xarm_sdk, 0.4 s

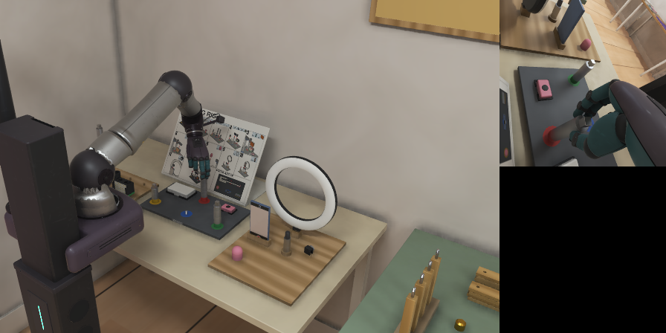R 569 55 868, 0 -2 -100, -64 -77 1, 17, tips 16 30 124, 24 62 125, 6 61 125, -10 43 56, -22 42 51. Base. Camera -679 -1016 1781, 72 50 -47, 58 -81 2
arm.set_servo_cartesian([568.8, 55.2, 868.1, 179.2, -0.9, -39.6])
arm.set_gripper_position(150)
arm.move_thumb(16.0, 29.5, 124.0)
arm.move_index(24.3, 61.8, 125.3)
arm.move_middle(6.5, 61.1, 125.0)
arm.move_ring(-9.9, 43.1, 55.8)
arm.move_little(-21.9, 42.0, 50.9)
base.move(0.0, 0.0, 0.0)

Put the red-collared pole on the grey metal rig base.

arm.set_servo_cartesian([569.9, 56.1, 868.1, 179.2, -0.6, -81.7])
arm.set_gripper_position(19)
arm.move_thumb(18.1, 46.1, 119.0)
arm.move_index(22.6, 52.5, 122.2)
arm.move_middle(5.8, 52.9, 122.0)
arm.move_ring(-10.0, 43.3, 55.7)
arm.move_little(-21.6, 42.0, 50.8)
